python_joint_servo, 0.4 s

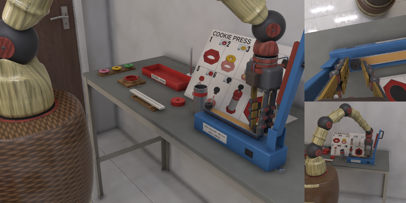R joints 30 31 27 74 0 47 153, 608 -336 928, 0 0 -100, 6 100 0, 33. Torso joints 252. Base. Camera -62 -942 1385, 43 81 -40, 87 -49 -3
arm.servo_j([0.530, 0.543, 0.474, 1.293, 0.003, 0.821, 2.673])
arm.gripper.move(0.033)
torso.move(0.252)
base.move(0.000, 0.000, 0.000)

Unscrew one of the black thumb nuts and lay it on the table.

arm.servo_j([0.529, 0.547, 0.472, 1.289, 0.002, 0.828, 2.679])
arm.gripper.move(0.017)
